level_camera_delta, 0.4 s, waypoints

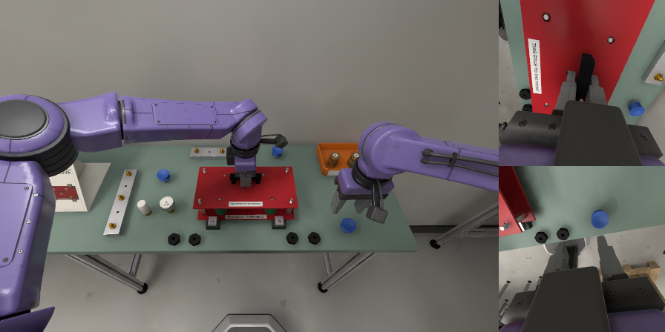R 235 493 266, 0 100 0, 100 0 1, 46. L -10 525 371, 0 100 0, -1 0 100, 20. Base. Head 0 52. Camera 637, 0 78 62, 100 0 0

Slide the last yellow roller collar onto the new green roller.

R500500500 L500500499500500500520 E499500
